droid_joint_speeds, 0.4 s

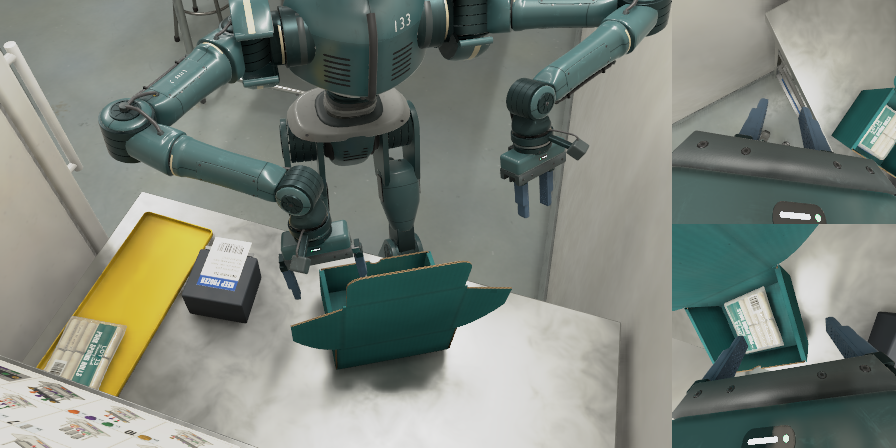R joints 97 46 -97 106 -96 70 69, 504 -156 147, 27 15 -95, -9 -98 -19, 110. L joints 119 57 -115 127 -102 79 90, 434 246 183, 38 14 -92, 34 -94 0, 44. Torso joints 445. Base. Camera 1003 -237 1005, -59 11 -80, 20 98 -1

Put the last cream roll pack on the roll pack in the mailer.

[0.09, 0.57, -0.09, 0.06, 0.06, 0.03, -0.39, 0.00, 0.00, 0.00, 0.00, 0.00, 0.01, 0.00, 0.00, 0.60, -0.002, 0.000, 0.000, 0.000]
